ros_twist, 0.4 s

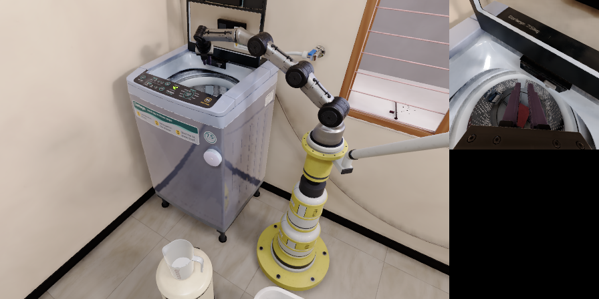R 376 -601 988, -16 -60 -79, -97 25 0, 14. Camera 552 759 1574, -14 -75 -65, -98 19 -1

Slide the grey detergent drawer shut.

twist: {linear: {x: 0.043, y: 0.119, z: 0.136}, angular: {x: -0.01, y: 0.00, z: 0.00}}
gripper: {position: 0.061}
